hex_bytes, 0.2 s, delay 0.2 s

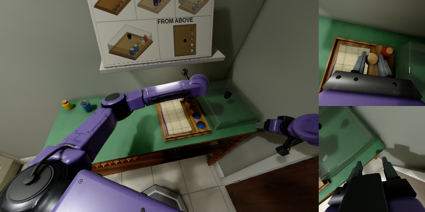R 494 492 281, 18 84 51, 95 0 -33, 60. L 132 494 508, -12 79 60, 98 0 20, 35. Base. Head 19 50. Camera 582, 0 77 64, 100 0 0

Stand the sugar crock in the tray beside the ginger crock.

8008008008008008005CC7CC85C831800800800B63800800800800800
